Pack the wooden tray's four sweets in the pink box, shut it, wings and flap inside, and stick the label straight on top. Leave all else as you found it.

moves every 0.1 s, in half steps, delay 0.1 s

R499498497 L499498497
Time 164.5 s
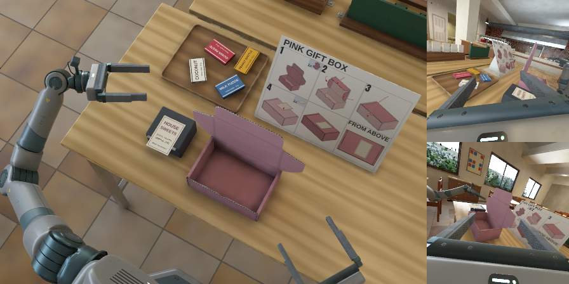C567 R550815324454507588587484547128e573891240 L441833442600507503505462407128e340868373

R499494497 L499492497
R499480497e499482502 L499480497e502482501
R501462498e497464501 L501462498e502464501
R501446498e500448500 L499444497e503446502
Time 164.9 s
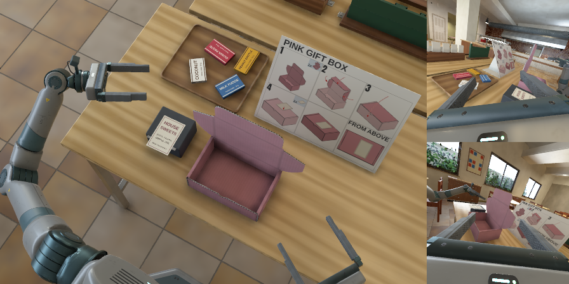C567 R550814324454507588587484547128e573890241 L441832442600507503505462408128e340867373

R499436497e508438503 L499434497e501440506
R499434497e510438504 L499432497e501440506
R499438497e505442503 L501436498e501442506
R499444497e502446501 L501442498e501446503
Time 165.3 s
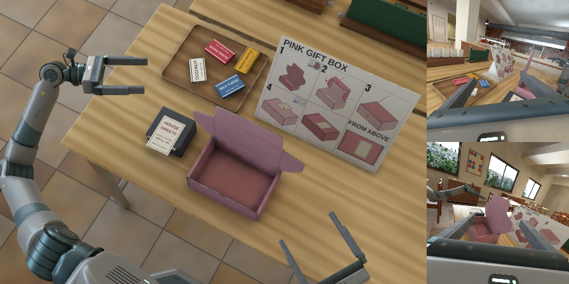C567 R550803324454507588587484547128e574880241 L441821442600507503505462408128e340858374

R499452497e493454500 L499452497e503452499
R499468497e487468499 L499468497e502464497
Re487484499
hold
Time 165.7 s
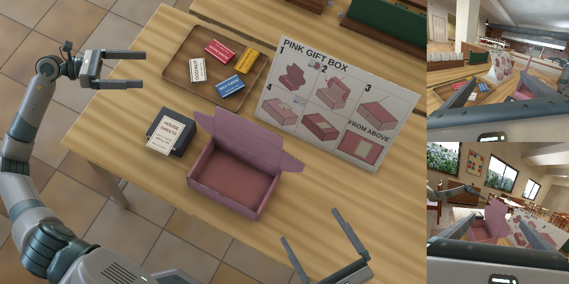C567 R550796324454507588587484547128e573872241 L441814442600507503505462407128e340849373

R501498498
hold
hold
L503498499502500501460
L519506503502498508460
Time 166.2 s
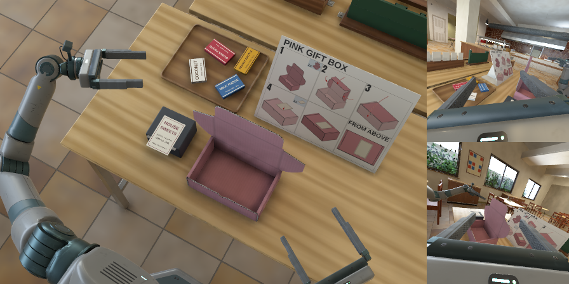C567 R550796324454507588587484547128e572872240 L442814442600507503505462408128e340848373

L542516508502494515460
L571528515503490528477
L593538521505486537500
L605544525506484542500
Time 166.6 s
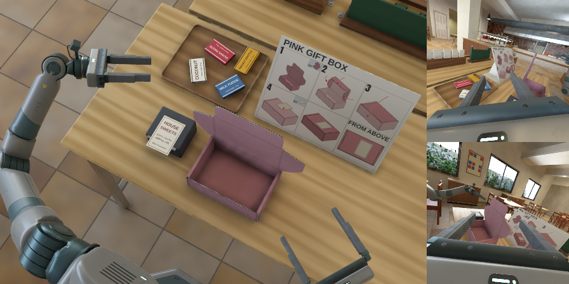C567 R550796324454507588587484547128e572872240 L448817444599515505510464407069e341845376

L610548528506482542500e558458568
L610548528507482545500e579468569
L610548528507482545500
L609548527507482545500
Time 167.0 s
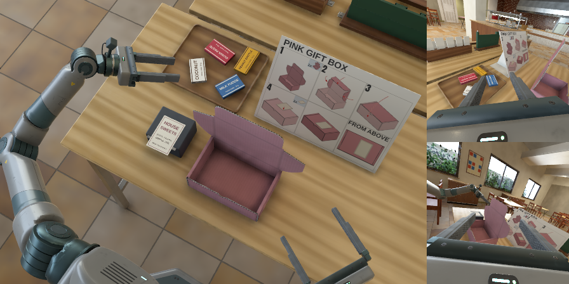C567 R550796324454507588587484547128e573872240 L466825449591538515527472408069e349838387

L609550527507482545500
L607554526507482545500
L604556526506482546500
L599562523505484544500
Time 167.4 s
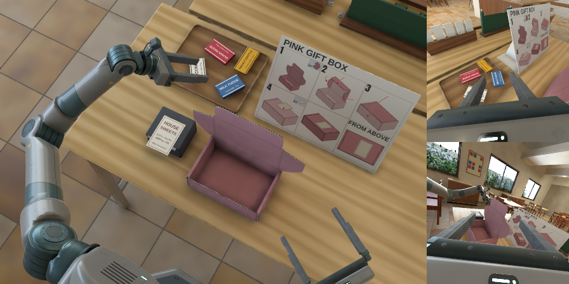C567 R550796324454507588587484547128e573871240 L485834453577559525542484410069e369834398

L587564520506484539500
L564562515505488529500
L540554509504492519500
L517536504
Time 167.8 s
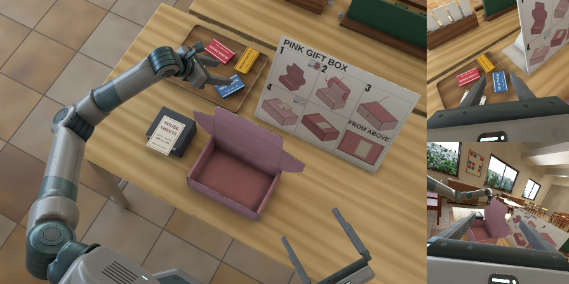C567 R550796324454507588587484547128e573871240 L500845457558574532551497414069e390831404

hold
L501504498
hold
hold
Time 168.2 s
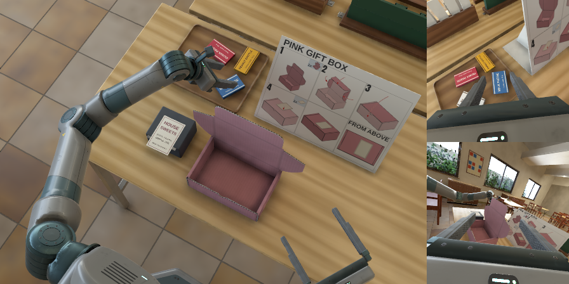C567 R550796324454507588587484547128e573871240 L503850458555576534553500415069e394832404

hold
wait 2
L497494498
hold
hold
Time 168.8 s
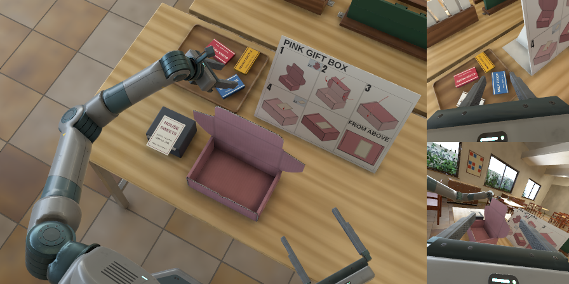C567 R550796324454507588587484547128e573871240 L503850458555576534553500415069e394832404

hold
hold
L509498515500490500492
L522498536500480500500
L542498565500464500500
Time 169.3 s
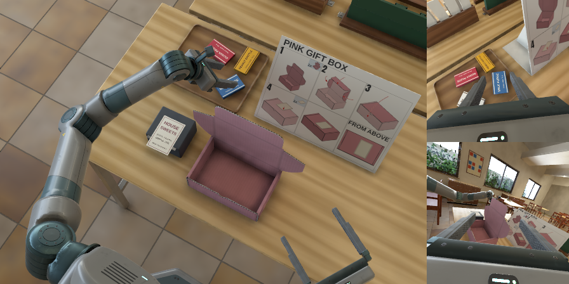C567 R550796324454507588587484547128e573871240 L503850459554576535554500416069e394831404

L554496587500450500500
L559496597502442501500
L557494596502442501500
L545494578504452500500
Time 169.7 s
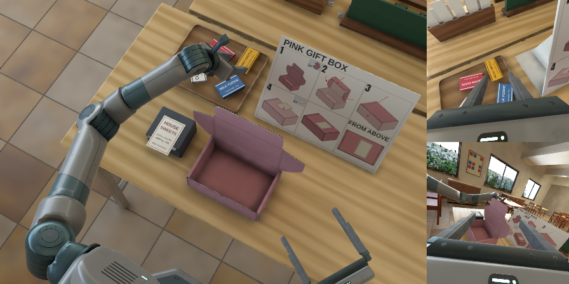C567 R550796324454507588587484547128e573871240 L513850474542577548576499435061e416826405

L531494555504466500500
L514496530503480499500
hold
hold
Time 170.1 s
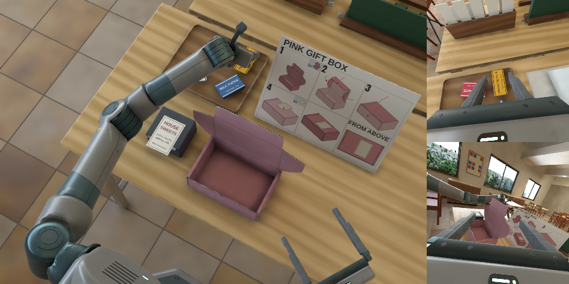C567 R550796324454507588587484547128e573871240 L518849483532577555586500449061e426822404

L499498502
hold
hold
hold
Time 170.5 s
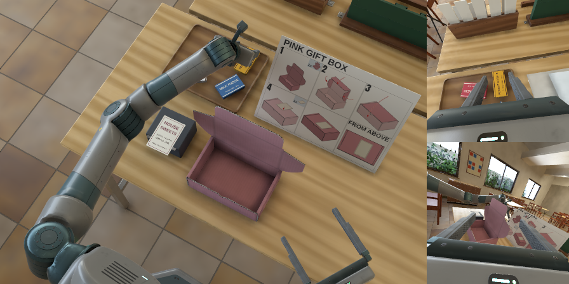C567 R550796324454507588587484547128e573871240 L518850483532577556587500451061e427822404

L498522499
L499548502
L501574503
L502580504
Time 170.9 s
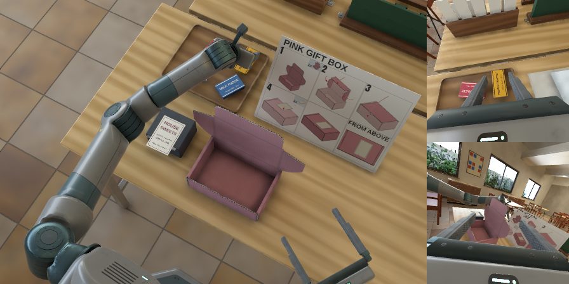C567 R550796324454507588587484547128e573871240 L519855484532577556587500451061e427824403

L502570504
L501552506
L500528504
hold
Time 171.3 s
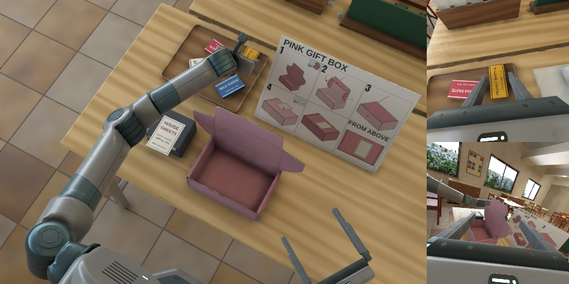C567 R550796324454507588587484547128e573871240 L519866485532577556587500451061e427829401

hold
hold
hold
L497498498500500500477
hold
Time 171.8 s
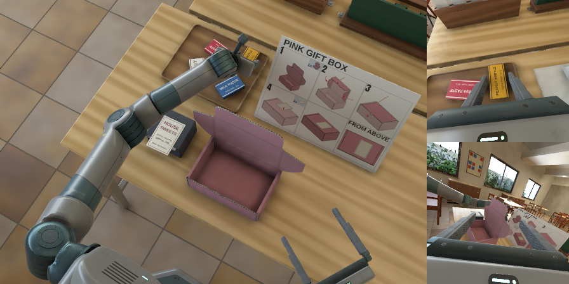C567 R550796324454507588587484547128e573871240 L519867485532577556587500451061e427829401

hold
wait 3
L494472494
L487444487
L472412470500502500500
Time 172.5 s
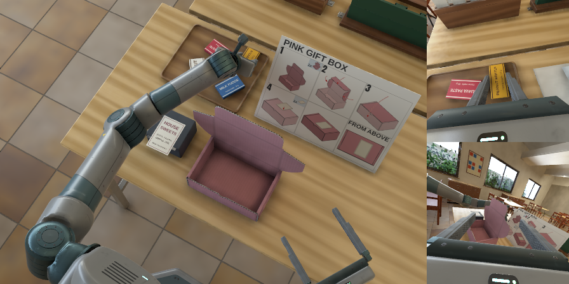C567 R550796324454507588587484547128e573871240 L519867485532577556587500451047e427829401

L455400452498502499500e453486518
L441400436e438494515
L430408424
L423418416496502500500
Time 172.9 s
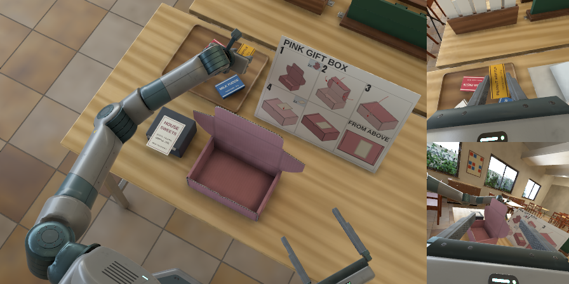C567 R550796324454507588587484547128e572871240 L513851478533576556587499450047e419827404

L421426412
L421428409
L421428409496502500500
L423424408e434462515
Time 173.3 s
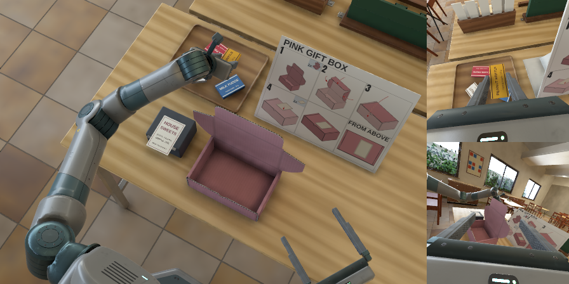C567 R550796324454507588587484547128e572871240 L500838463534577555586498449047e406827406

L428420409e429440519
L431416411e424410523
L434414410e421392520
L437412410e428378516
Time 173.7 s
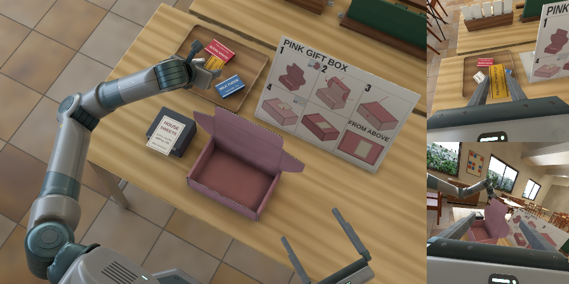C567 R550796324454507588587484547128e573872240 L487823447534577554586498449047e390814409

L438412408e432372509
L441414403494500501500e437364502
L444422398492500502500e442362494
L450442385483500504500e456380491
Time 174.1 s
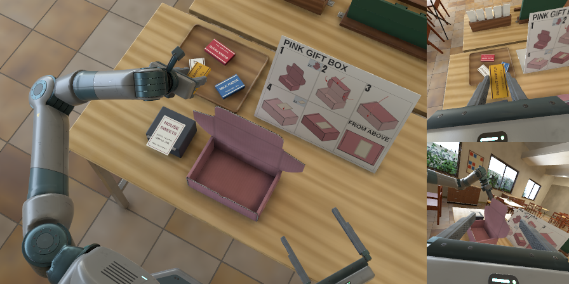C567 R550796324454507588587484547128e572872240 L478810433534577554586498449047e381797410

L456470375477502507500e464402489
L470512369469506508500e491442492
L484550373462508511500e506480499
L502580382462508511500
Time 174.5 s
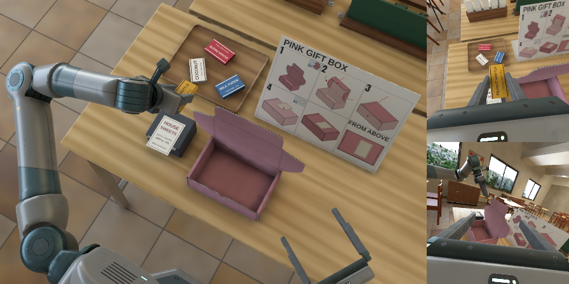C567 R550796324454507588587484547128e572872240 L470804413533583545586494449047e374780409

L513596394465506511500
L529604407474504507500
L543604418
L557602432500500500500
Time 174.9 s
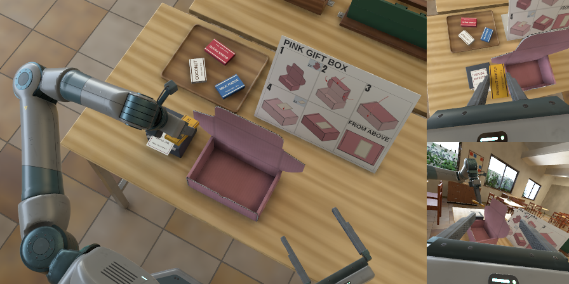C567 R550796324454507588587484547128e573871240 L472819395528592527584489447047e380784410

L571598448515496498500
Re500500500 L583594463529494495500e627534505
L590590474539492491500e639516498
L586592481540490490500e639504491
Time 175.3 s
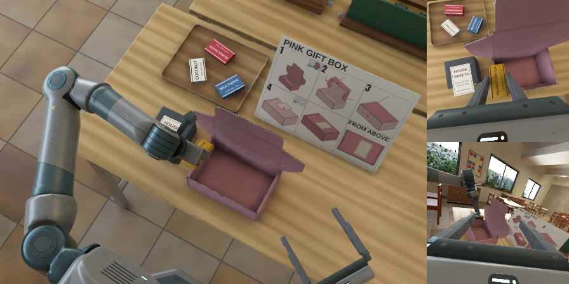C567 R550796324454507588587484547128e573871240 L484837386528591532585492448047e397793412

L575598486537492490500e631506484
L555604492530494493500e605518484
L537606495522496495500e577542483
L518588497512498496500e541548488
